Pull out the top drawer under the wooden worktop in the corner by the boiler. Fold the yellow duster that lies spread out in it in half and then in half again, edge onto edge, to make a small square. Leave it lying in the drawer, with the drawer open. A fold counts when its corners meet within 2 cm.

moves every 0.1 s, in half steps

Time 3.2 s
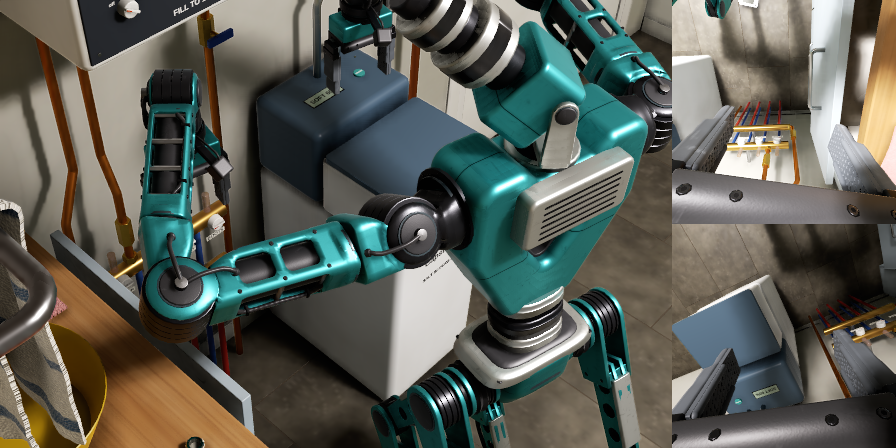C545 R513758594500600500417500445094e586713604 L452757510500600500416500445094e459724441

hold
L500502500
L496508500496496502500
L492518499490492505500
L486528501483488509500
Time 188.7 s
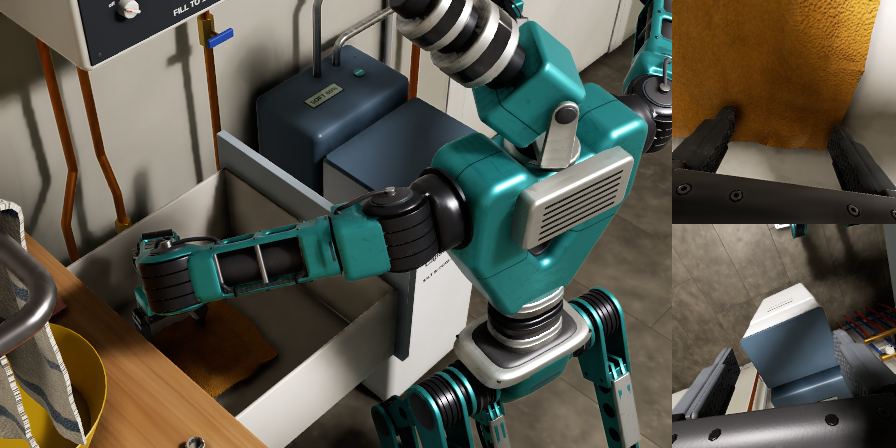C545 R568758603500600500417500445094e640718611 L433846525500600500419500442093e452747469

L519432491500494500500
L535432482500492500500
L550432477500490500500
L560432472500488500500
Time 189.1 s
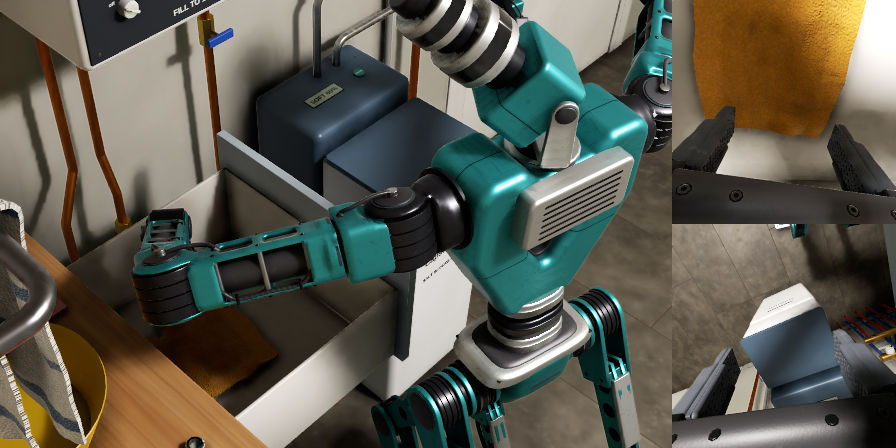C545 R568758603500600500417500445094e640718611 L441830522499600500422499437093e452740458

L562432470500486498500
L562434470500486498497
L558440474498488498500
L550446477498490500500
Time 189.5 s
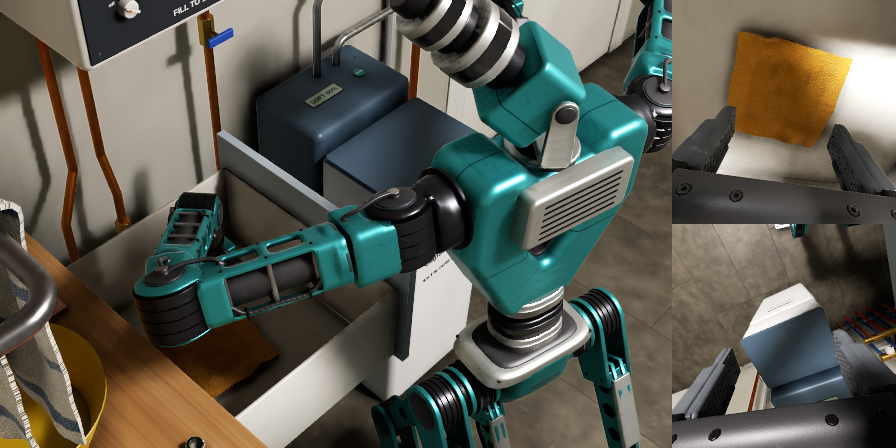C545 R568758603500600500417500445094e640718611 L453817516499600500428500430092e456734446

L535462484500492500500
L521478489500494498500
L510492495
hold
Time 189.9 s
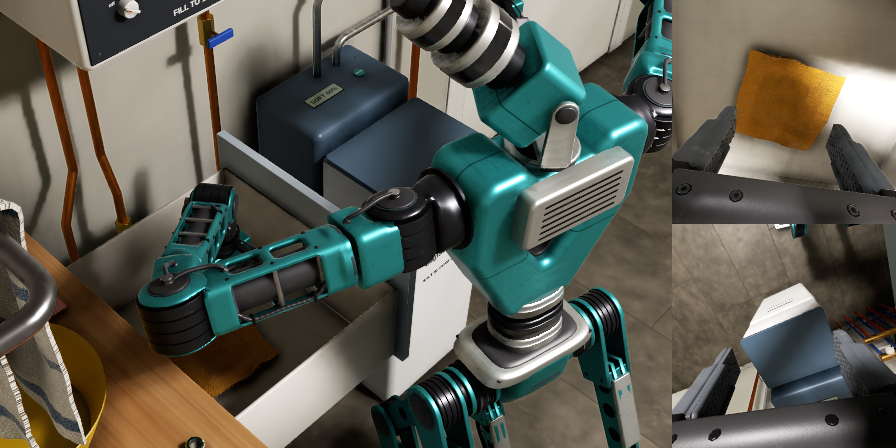C545 R568758603500600500417500445094e640718611 L460810513500600500433500426090e458733442

hold
hold
hold
L494508504500502500500
L483518507500502500494
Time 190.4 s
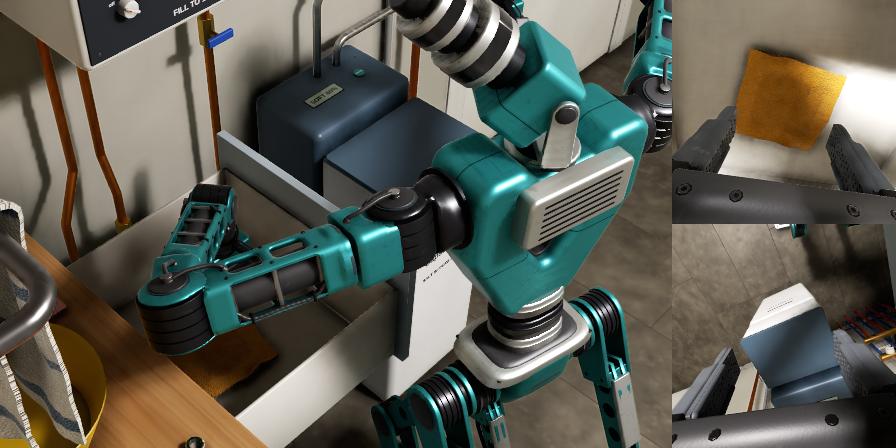C545 R568758603500600500417500445094e640718611 L459811513500600500432500427090e457733443

L471534514500504500500
L458548521500506500489
L448558527500506500500
L442566528500508500494
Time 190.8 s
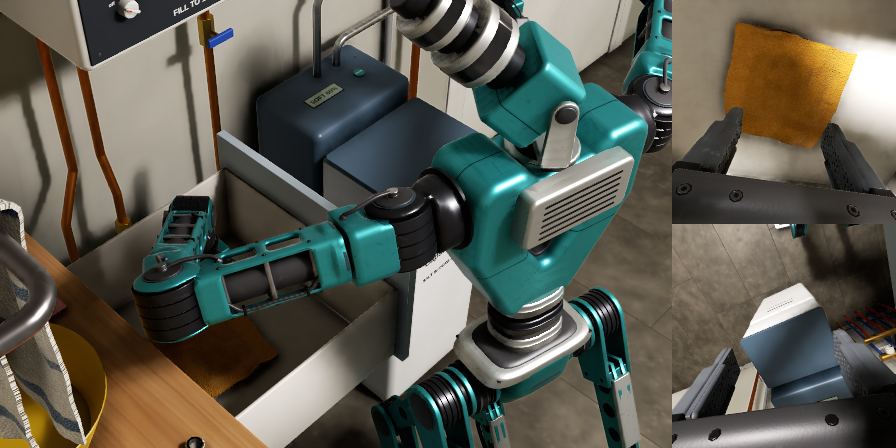C545 R568758603500600500417500445094e640718611 L449822518500600500429500430075e455736450

L440568528500508502500e484520555
L440568528500508502495
L440564530502508500500
L448562527502506500500
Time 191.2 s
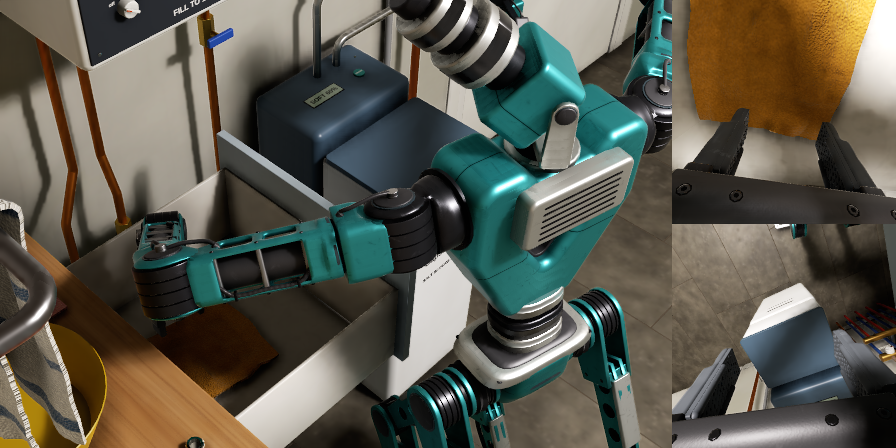C545 R568758603500600500417500445094e640718611 L437836524500600500425500434068e452742463

L461552519500504502500
L475542512500504502500
L485536507
L496534504500500500497
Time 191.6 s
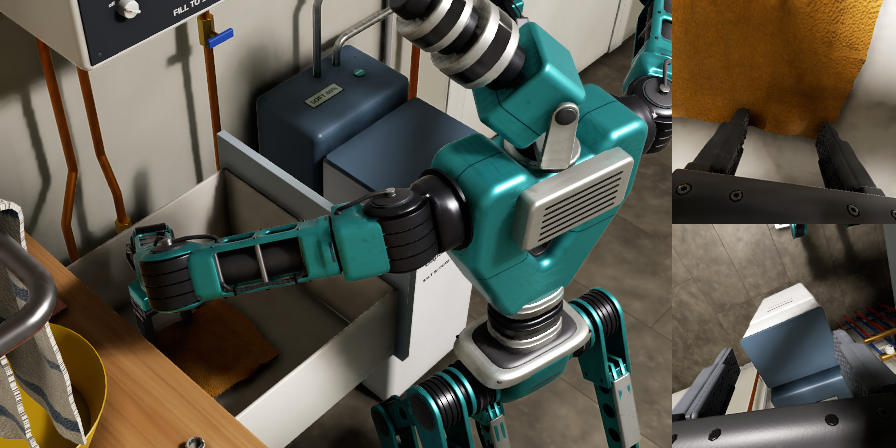C545 R568758603500600500417500445094e640718611 L431847527500600500423500436068e452748471

L500530500500500500497
L500522500502500500506
L500512500
L500504500
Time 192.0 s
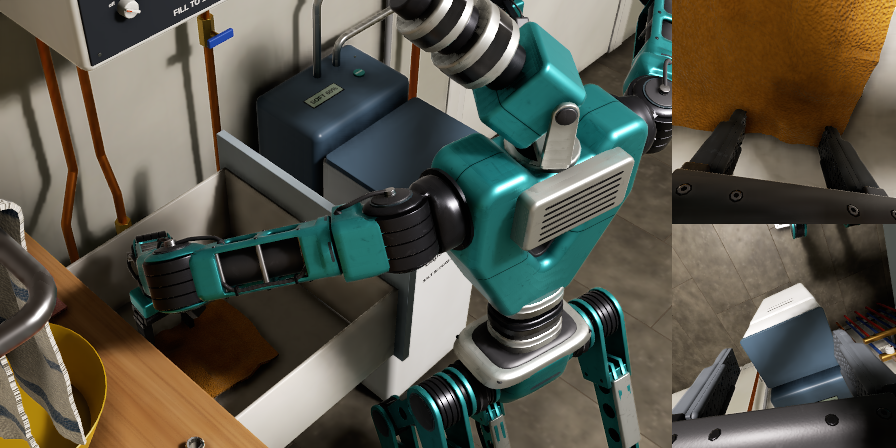C545 R568758603500600500417500445094e640718611 L431851527500600500423500436071e452751473

hold
L500504500498500500505
hold
L502504500500500500506
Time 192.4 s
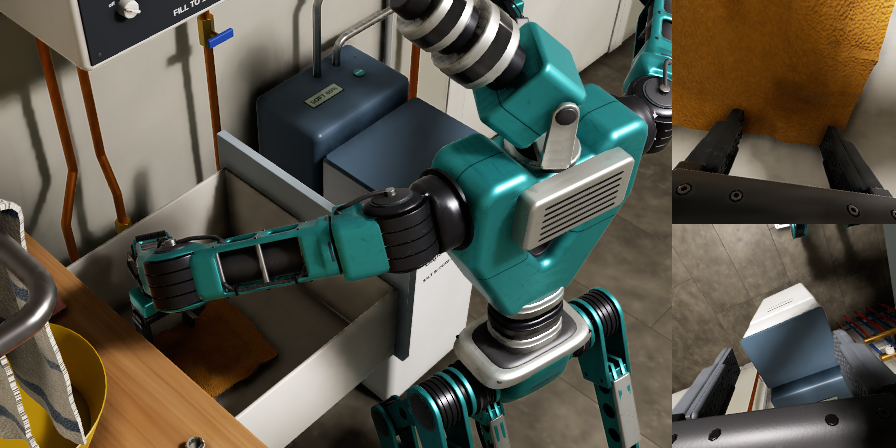C545 R568758603500600500417500445094e640718611 L430851527500600500423500436080e452751473

hold
L502504500500500500506
hold
hold
hold
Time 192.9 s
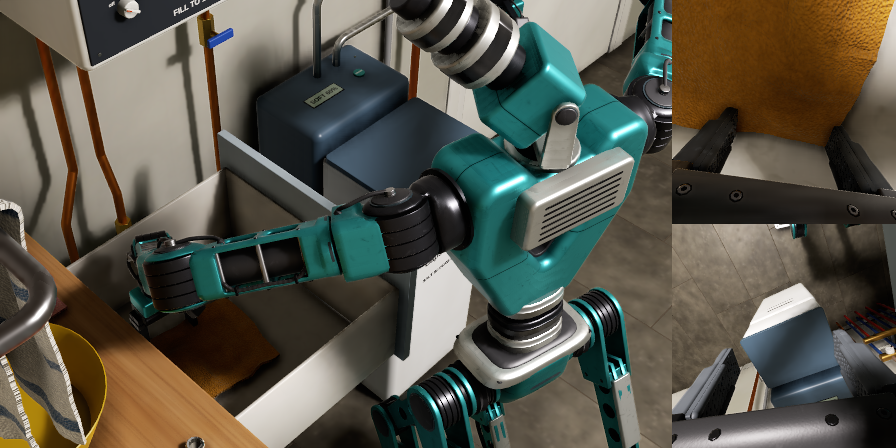C545 R568758603500600500417500445094e640718611 L430851527500600500423500436087e452751473

L502490498
L502474498
L502452498
L511436493e494462470
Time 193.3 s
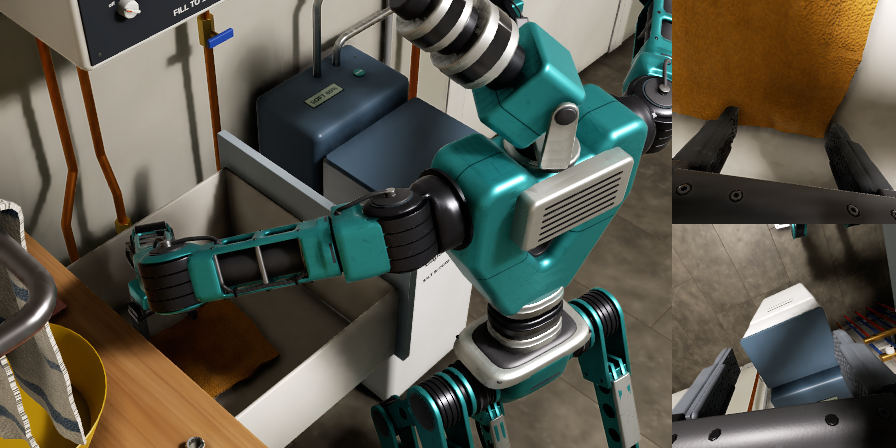C545 R568758603500600500417500445094e640718611 L431843527500600500423500436088e452748470

L527430482
L546430469
L559432458500498500500
L563434454
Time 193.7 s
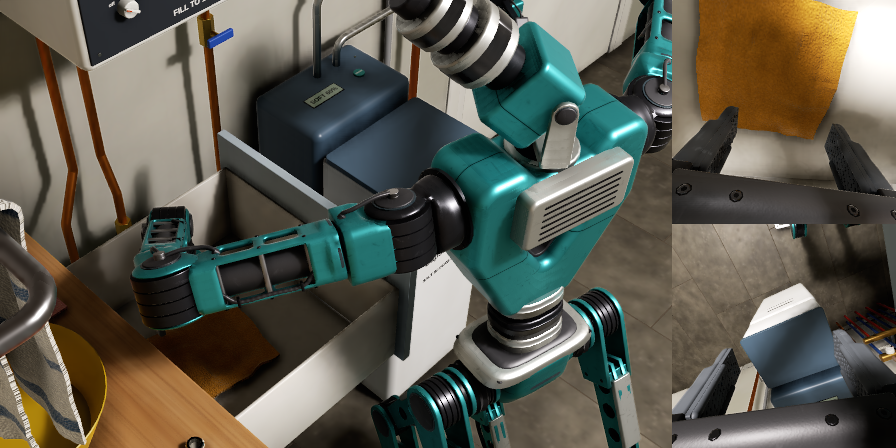C545 R568758603500600500417500445094e640718611 L440829520499600500424500435088e453739457

L565434454500498500500
L567436454498498500503
L563438456498498498500
L557444462
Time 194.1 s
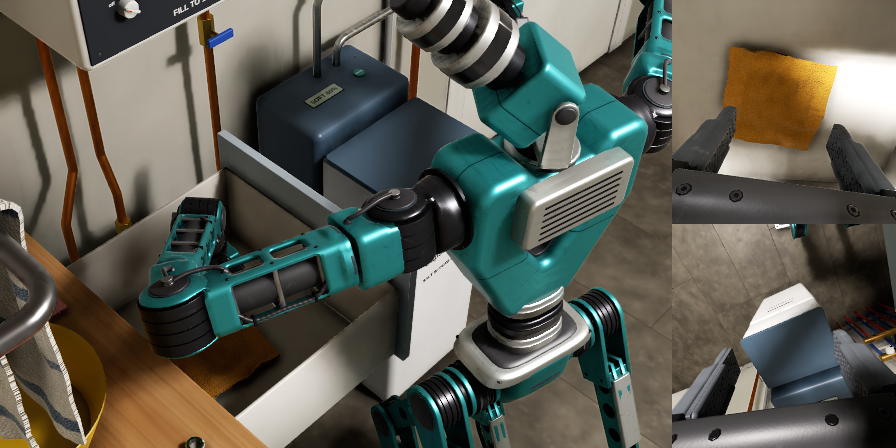C545 R568758603500600500417500445094e640718611 L455814510499600500425499434091e458733442

L542460473
L523478484
L511492491
hold
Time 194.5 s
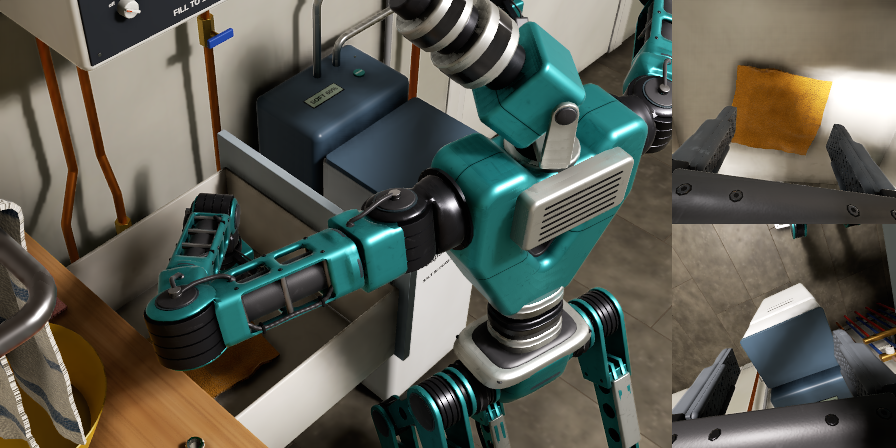C545 R568758603500600500417500445094e640718611 L461808506500600500425500434091e461731436

L500500500
hold
L498502502500500500497
L494508502
L486520501500500500494
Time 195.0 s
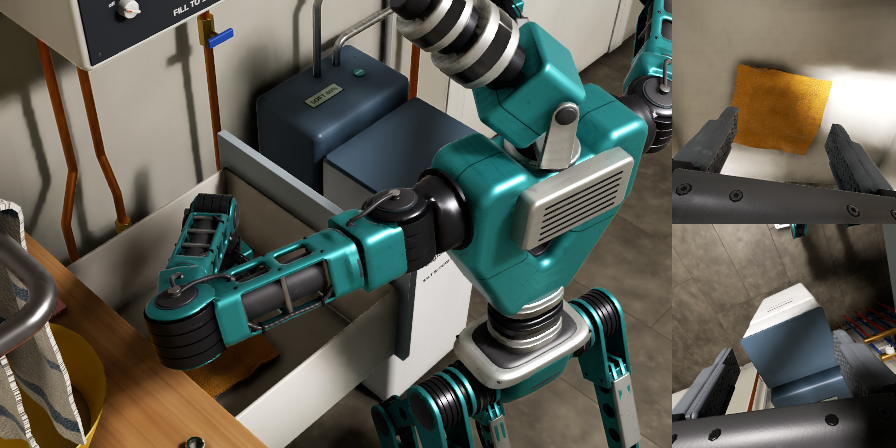C545 R568758603500600500417500445094e640718611 L460809506500600500425500434088e461731436

L472538500502502500500
L462554501502502498491
L454566503502502498500
L446574502502502498492
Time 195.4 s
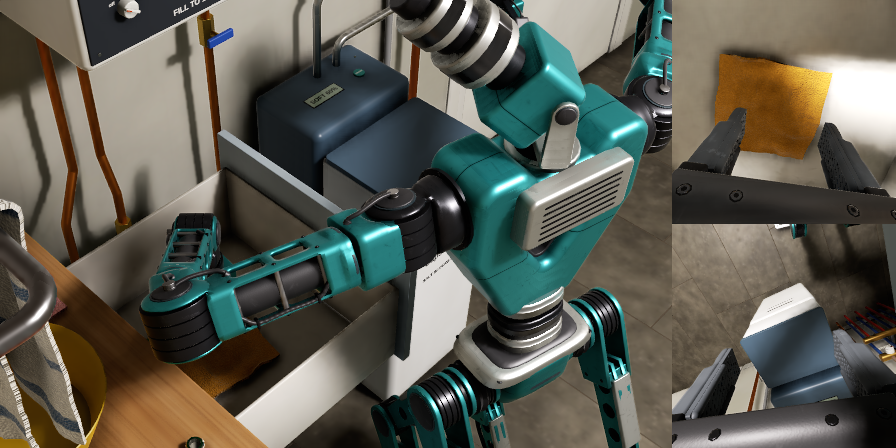C545 R568758603500600500417500445094e640718611 L452821506501600501424501435073e459733440

L444578502502502498500
L446576502502504498493
L450568503e483520545
L456558501502502500500
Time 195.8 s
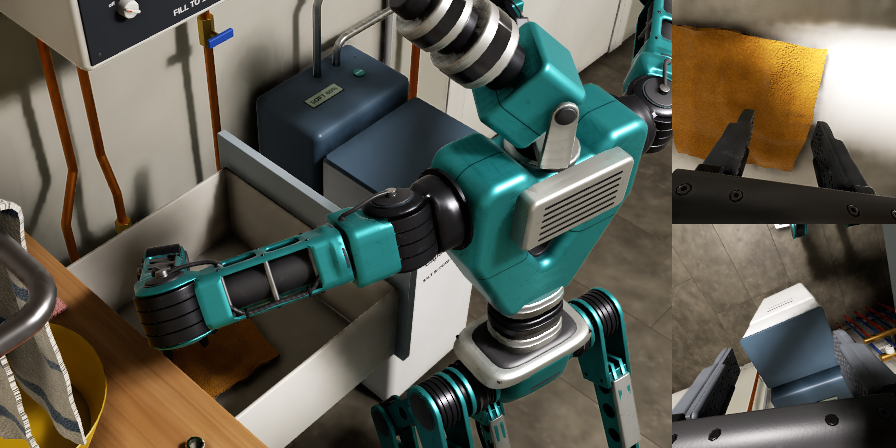C545 R568758603500600500417500445094e640718611 L440837507503600502423503437058e455738449

L468540502
L484526499
L492512501
L498502500500500500497
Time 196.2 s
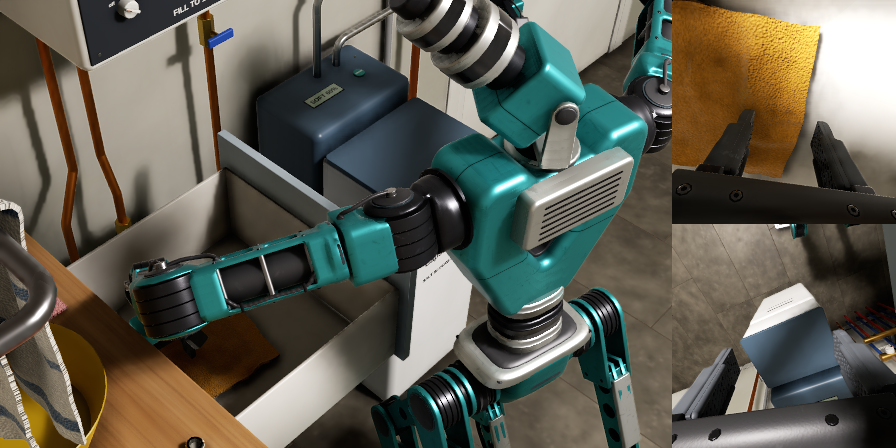C545 R568758603500600500417500445094e640718611 L436844507503600502422504437058e454741454

L500498500500500500497
hold
hold
hold
L500508500
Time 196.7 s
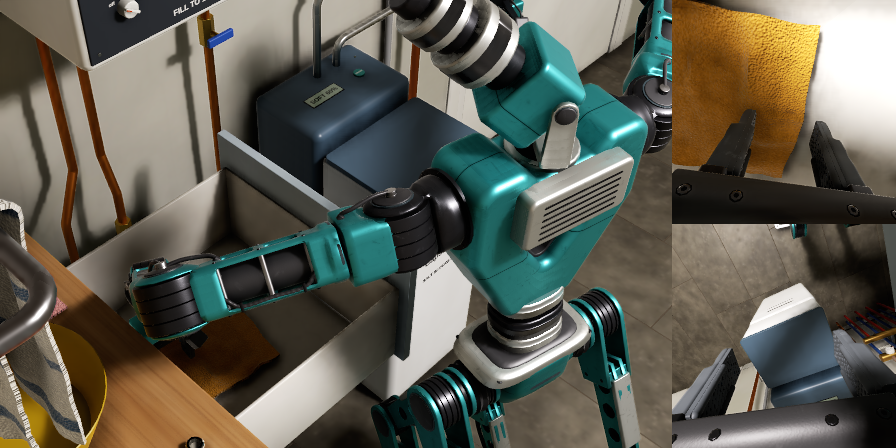C545 R568758603500600500417500445094e640718611 L436844507503600502422504437055e454741454

L500518500
L500526500
L500530500
L500526500
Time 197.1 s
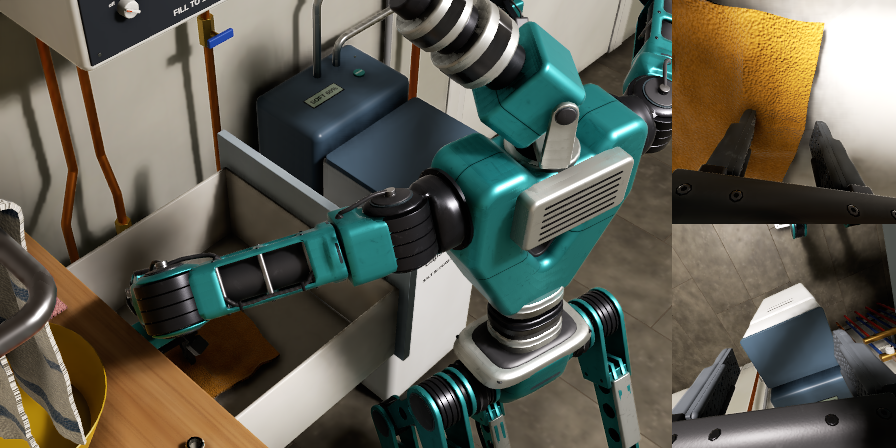C545 R568758603500600500417500445094e640718611 L435848507503600502422504437055e453743456

L500520498
L500512498
hold
hold
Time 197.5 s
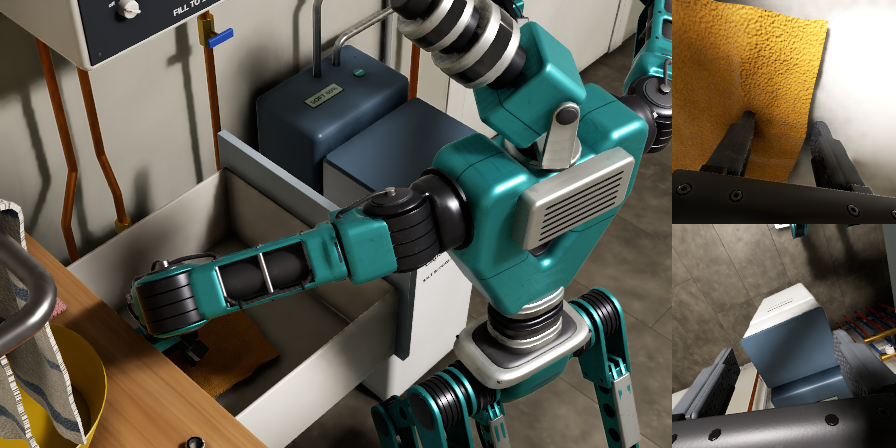C545 R568758603500600500417500445094e640718611 L435851507503600503422504437055e453744457

L500504498
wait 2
L500504500498500500497
L500504500498500500496
hold
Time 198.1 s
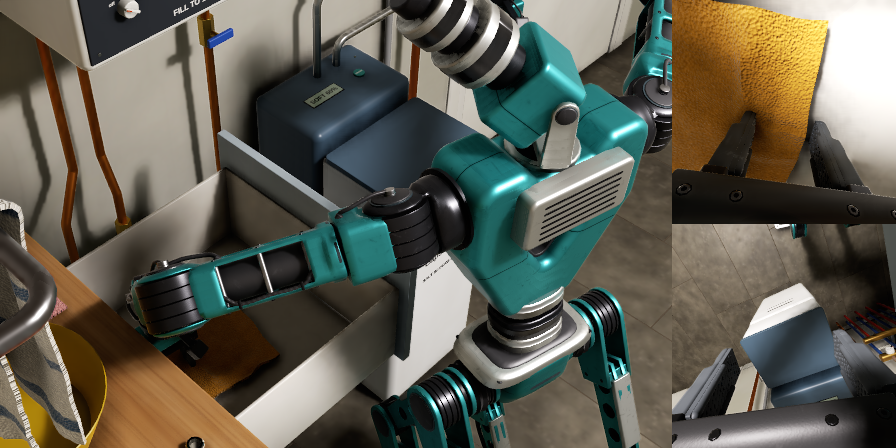C545 R568758603500600500417500445094e640718611 L436851507504600503422505437051e453744457

hold
L498504498500500502497
hold
L498504498498500502497
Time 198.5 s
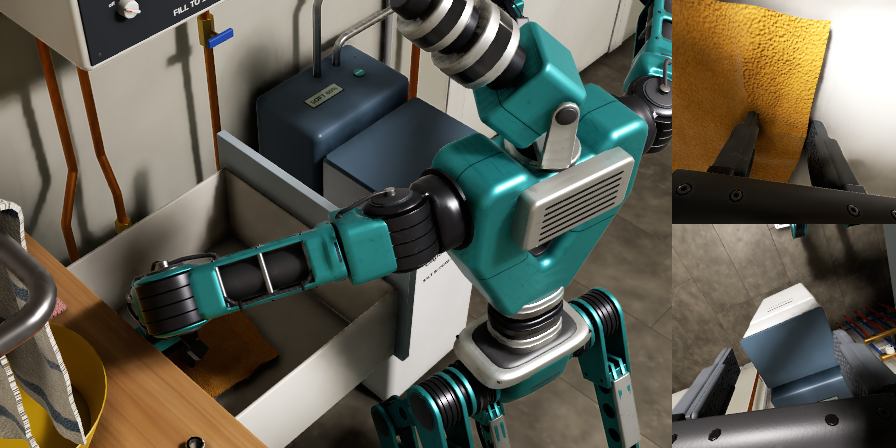C545 R568758603500600500417500445094e640718611 L435851507503600503422504437045e453744457

hold
hold
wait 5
L500504498500500500500
hold
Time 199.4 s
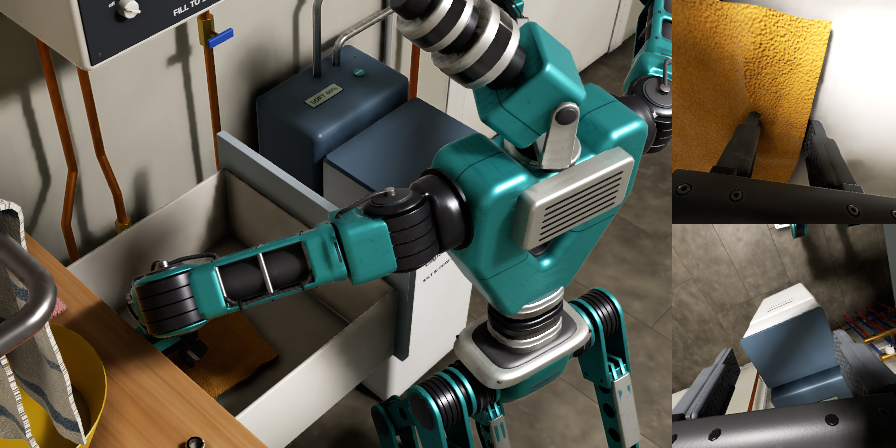C545 R568758603500600500417500445094e640718611 L435851507503600503422504437045e453744457

hold
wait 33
L500504498498500502497
L500504498498500502508
hold
